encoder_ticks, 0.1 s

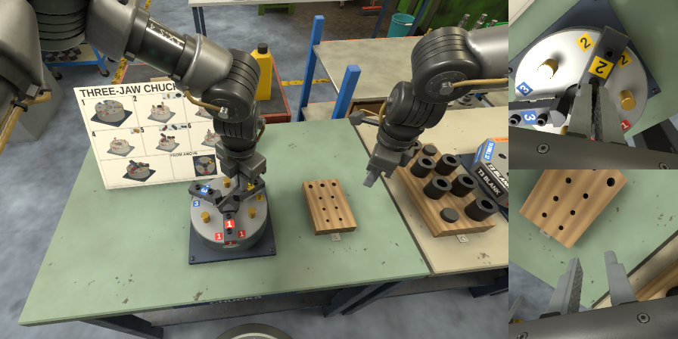R joints 113 37 -124 115 -65 8 -75, 478 -281 171, 0 0 -100, 86 -50 0, 26. L joints 113 -3 -127 101 -49 15 -31, 476 28 147, 1 0 -100, -69 -73 -1, 6. Torso joints 837. Base. Camera 124 -1 647, 62 0 -78, -1 -100 0
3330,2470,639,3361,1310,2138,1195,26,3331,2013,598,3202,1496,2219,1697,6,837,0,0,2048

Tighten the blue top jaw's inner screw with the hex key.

3330,2468,639,3359,1310,2139,1195,26,3333,2011,587,3201,1508,2223,1614,0,837,0,0,2048
